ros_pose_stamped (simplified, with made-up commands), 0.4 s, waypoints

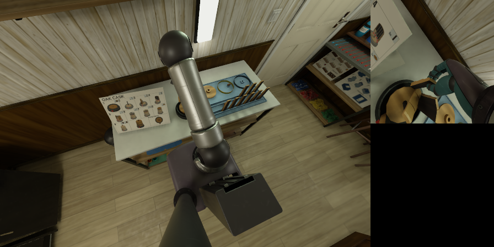R 611 -49 199, -12 -8 -99, 93 33 -14, 6, tips 14 35 125, 23 57 125, 6 57 126, -10 42 57, -21 41 52. Base. Camera 1 133 919, 41 -15 -90, -35 -94 0
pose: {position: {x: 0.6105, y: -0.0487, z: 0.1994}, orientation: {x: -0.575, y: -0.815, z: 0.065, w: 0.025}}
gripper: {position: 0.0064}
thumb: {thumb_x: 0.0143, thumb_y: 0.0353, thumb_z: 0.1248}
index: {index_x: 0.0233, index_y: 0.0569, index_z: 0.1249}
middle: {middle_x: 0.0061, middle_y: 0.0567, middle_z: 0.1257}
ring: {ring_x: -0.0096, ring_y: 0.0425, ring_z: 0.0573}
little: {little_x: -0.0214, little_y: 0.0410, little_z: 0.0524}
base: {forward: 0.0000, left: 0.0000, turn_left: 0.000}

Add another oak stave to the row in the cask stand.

pose: {position: {x: 0.6128, y: -0.0491, z: 0.1918}, orientation: {x: -0.577, y: -0.814, z: 0.065, w: 0.025}}
gripper: {position: 0.0000}
thumb: {thumb_x: 0.0163, thumb_y: 0.0443, thumb_z: 0.1218}
index: {index_x: 0.0233, index_y: 0.0539, index_z: 0.1239}
middle: {middle_x: 0.0059, middle_y: 0.0524, middle_z: 0.1238}
ring: {ring_x: -0.0097, ring_y: 0.0418, ring_z: 0.0576}
little: {little_x: -0.0211, little_y: 0.0410, little_z: 0.0523}
base: {forward: 0.0000, left: -0.0001, turn_left: 0.000}
